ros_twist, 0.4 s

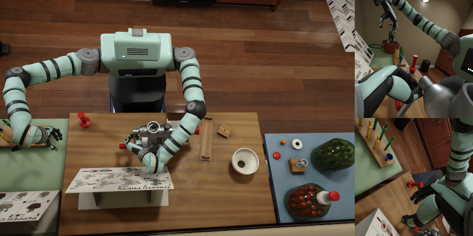R 514 -349 1022, 35 32 -88, -93 6 -35, 39, tips 12 13 104, 18 65 106, 3 65 106. L 465 -37 910, -83 9 -56, 9 100 2, 5, tips 13 -29 104, 17 -46 106, 4 -47 105. Base. Camera 895 -32 2173, -37 15 -92, 11 99 12

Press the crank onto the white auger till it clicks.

right_twist: {linear: {x: 0.001, y: -0.004, z: -0.001}, angular: {x: 0.00, y: 0.00, z: 0.00}}
right_gripper: {position: 0.039}
right_thumb: {thumb_x: 0.000, thumb_y: 0.000, thumb_z: 0.000}
right_index: {index_x: 0.000, index_y: 0.000, index_z: 0.000}
right_middle: {middle_x: 0.000, middle_y: 0.000, middle_z: 0.000}
left_twist: {linear: {x: -0.002, y: 0.040, z: 0.001}, angular: {x: 0.01, y: -0.02, z: -0.05}}
left_gripper: {position: 0.000}
left_thumb: {thumb_x: 0.008, thumb_y: -0.036, thumb_z: -0.039}
left_index: {index_x: -0.003, index_y: 0.027, index_z: -0.026}
left_middle: {middle_x: 0.001, middle_y: 0.019, middle_z: -0.014}
cmd_vel: {linear: {x: 0.000, y: -0.001}, angular: {z: -0.002}}
